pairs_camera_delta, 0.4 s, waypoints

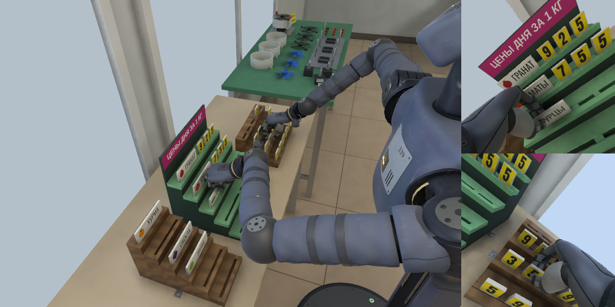R 172 -75 1376, -14 71 69, -92 -35 17, 11, tips 15 33 124, 24 59 125, 7 59 125, -10 40 66, -21 39 60. L -45 113 1074, -14 70 70, 92 35 -16, 4, tips 14 -37 124, 23 -55 125, 6 -55 125, -10 -43 56, -22 -41 51. Base. Camera 1729, -4 -76 -64

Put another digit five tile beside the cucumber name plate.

R: position x=-1 y=-9 z=-8 rotation rx=-0.6 ry=+1.7 rz=-2.1 grip=-11 thumb thumb_x=+0 thumb_y=+5 thumb_z=+0 index index_x=+0 index_y=-7 index_z=+0 middle middle_x=+0 middle_y=-7 middle_z=+0 ring ring_x=+0 ring_y=+0 ring_z=+0 little little_x=+0 little_y=+0 little_z=+0 | L: position x=-14 y=-21 z=-39 rotation rx=-0.2 ry=-1.6 rz=+2.1 grip=+14 thumb thumb_x=+0 thumb_y=+6 thumb_z=+0 index index_x=+0 index_y=-8 index_z=+0 middle middle_x=+0 middle_y=-8 middle_z=+0 ring ring_x=+0 ring_y=+0 ring_z=+4 little little_x=+0 little_y=+0 little_z=+3 | base forward=+0 left=+0 turn_left=+0.0
